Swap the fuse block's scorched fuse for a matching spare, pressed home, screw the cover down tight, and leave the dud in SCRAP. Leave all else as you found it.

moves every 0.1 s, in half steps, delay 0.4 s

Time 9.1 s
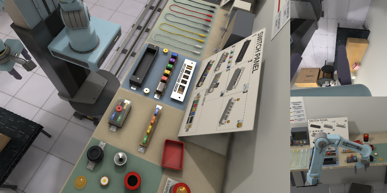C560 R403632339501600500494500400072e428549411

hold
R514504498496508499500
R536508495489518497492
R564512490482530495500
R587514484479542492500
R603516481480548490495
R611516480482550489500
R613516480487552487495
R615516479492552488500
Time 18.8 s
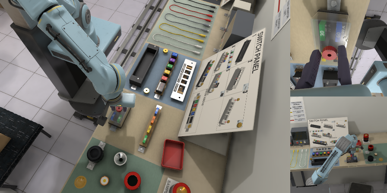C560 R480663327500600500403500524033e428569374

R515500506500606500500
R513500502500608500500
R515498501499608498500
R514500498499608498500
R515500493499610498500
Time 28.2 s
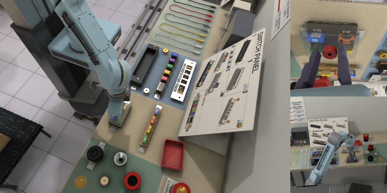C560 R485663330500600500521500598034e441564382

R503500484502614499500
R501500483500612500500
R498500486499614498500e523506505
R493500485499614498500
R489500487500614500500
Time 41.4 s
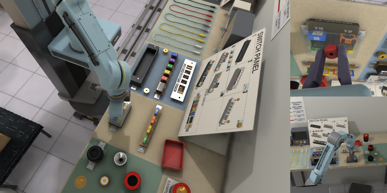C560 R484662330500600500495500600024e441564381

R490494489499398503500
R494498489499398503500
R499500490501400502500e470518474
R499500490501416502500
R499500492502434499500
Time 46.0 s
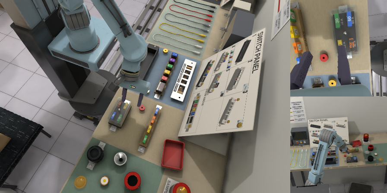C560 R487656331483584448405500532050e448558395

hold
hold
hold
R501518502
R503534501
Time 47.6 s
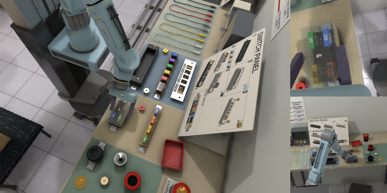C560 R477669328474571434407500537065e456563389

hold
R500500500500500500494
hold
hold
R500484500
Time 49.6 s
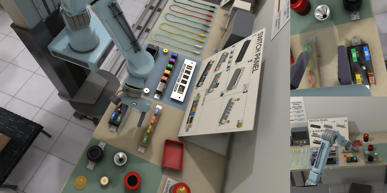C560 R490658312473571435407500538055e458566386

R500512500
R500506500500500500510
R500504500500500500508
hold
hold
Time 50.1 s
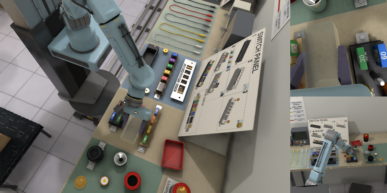C560 R490672312474571434407500537055e464573380

hold
hold
R496486501
R494468502
R495450504
R496440508502500499500
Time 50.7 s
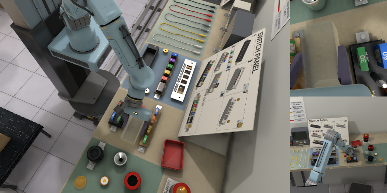C560 R490673312474571434407500537064e464574380

R495440518
R491448530502500499494e471466535
R488468548e474468536
R484484560502500499486
R487494563
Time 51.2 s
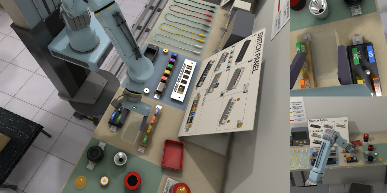C560 R489661313474571435407500537064e460568385

R486500561502500499486
R486508555
R489512550502500499474
R491520537
R494524521
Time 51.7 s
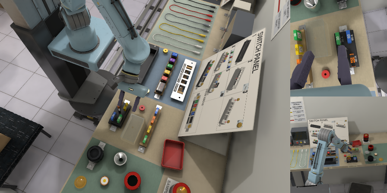C560 R486655328475572435407500537045e454560395

R499518509
hold
hold
R500500500502500499500
hold
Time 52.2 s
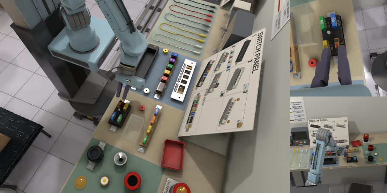C560 R483660338475573436407500537014e454558399

hold
R495514491
R493526484500502500500
R493530484
R496526487
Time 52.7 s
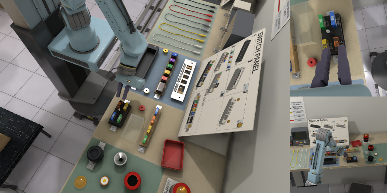C560 R483660338475573437407500537014e454558399

R499522490
R501516491
R501508496
R501504497
hold
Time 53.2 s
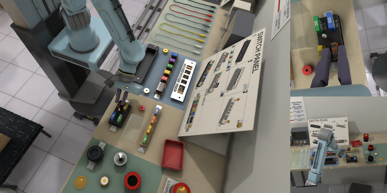C560 R482667334474573437407500538014e457562393

hold
R500500500500500500486
hold
hold
hold
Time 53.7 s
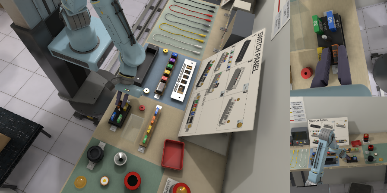C560 R482668333474573437407500538014e458562392

hold
hold
hold
hold
R500492500
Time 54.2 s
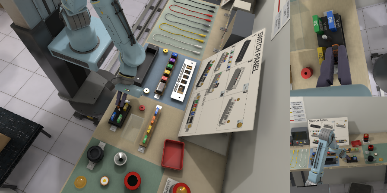C560 R482668333475573437407500537008e458562392

R500482500
R499472503498500501500
R499466503498498501500
R500462500500492500500
R504450494500488500500
R515446487498484501500
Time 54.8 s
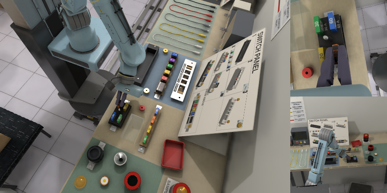C560 R482666333474574437407500538008e457562393

R528454476498480501500e480490511
R541470464498480501500e492502490
R550484452498480501500
R564496443498478501500
R570498437498476501500
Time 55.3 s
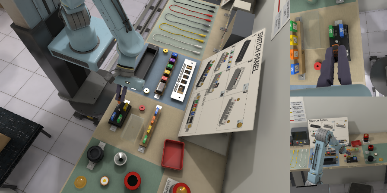C560 R486652330483573433403500525008e450556401

R573500434498476501500
R574500432497476499500
R574500432497476499500
R574500432498476501500
R574500432498476501500e517548444
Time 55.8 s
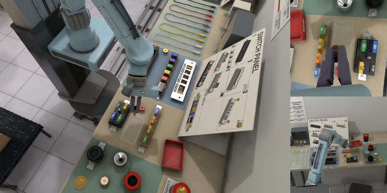C560 R503650314496572430400499505008e455562391

R571500435497476499500
R563502442497478499500
R557506450497480499500
R545520458497480499500
R535534465499480498500
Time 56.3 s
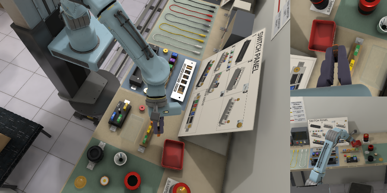C560 R521651298510571430401499485008e460572380

R523540480500484500500
R510538492498488501500
R504522499
R500508500500498500500
hold
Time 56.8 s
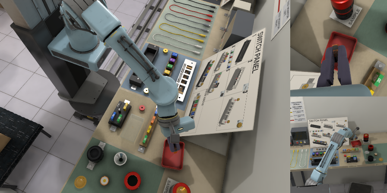C560 R534656286524570433406500467008e464584368

hold
R504514501
R506530500501498497500
R504540501
R500538500500500500500e508518491
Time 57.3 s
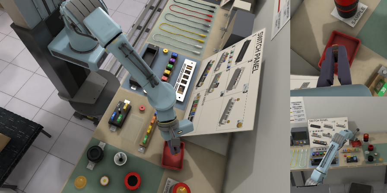C560 R534660285526569433407499463008e464587366

R501530502
R500522500
R500508500
R500504500500500500512
hold
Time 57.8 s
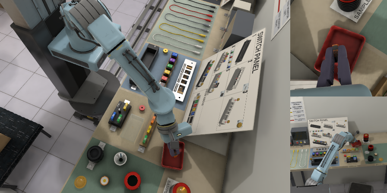C560 R535669286527570434407500462008e467591364

hold
hold
hold
hold
R500482500500502500500
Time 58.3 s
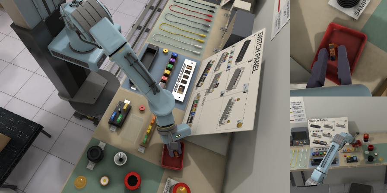C560 R535671286527570434407500462020e467592364

R498462501500504500500
R493452511500516500500
R488458523502526499500
R483470539503530501500
R474484550503532501500
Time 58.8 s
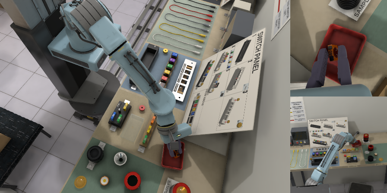C560 R535668286527570433407500463020e467591365

R470494564502534499500
R467498572502534499500
R463500575504536501500e507468540
R463502575504536501500e505474536
R467504566503532501500e506478532
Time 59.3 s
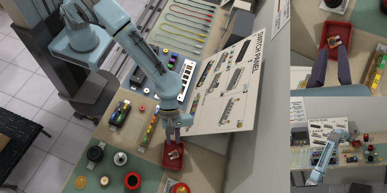C560 R530659295509571430401500488020e469583373

R472504557503528501497
R474506550502526499500
R479510545502524499500
R485514530502520499500
R492516520502516499500
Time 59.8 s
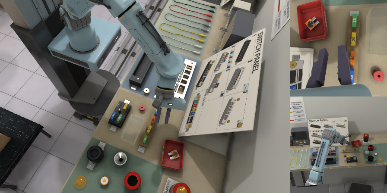C560 R521659314487572432402500519020e471574384

R494510508501510502500
hold
R500500500500500500500
hold
R499504498
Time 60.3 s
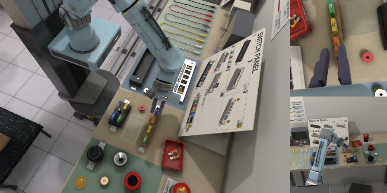C560 R517662323475573437407500537017e473573388

R497516490
R496526480
R496530480
R495526485
R498522488
R501516491
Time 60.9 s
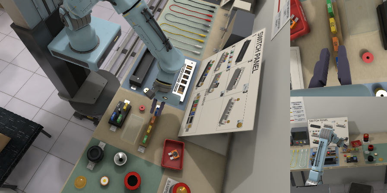C560 R516664323475573437407500537017e474574387

R503510495
hold
hold
R500500500500500500483
hold
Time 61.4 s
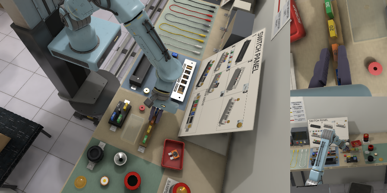C560 R516670318475573437407500537017e476578384

hold
hold
hold
hold
hold
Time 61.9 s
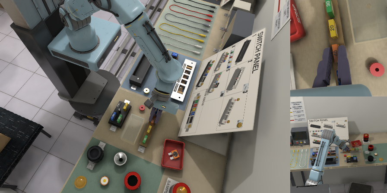C560 R516671318475573437407500537009e477579383

hold
R500488500
R500472500
R498454501
R498444501
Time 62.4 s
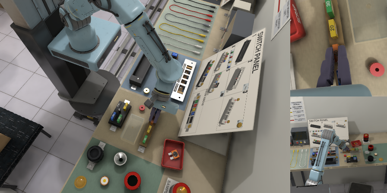C560 R516671318475573437407500537008e477579383

R493438504
R485438507
R470450512e462466519
R454466519
R437484527
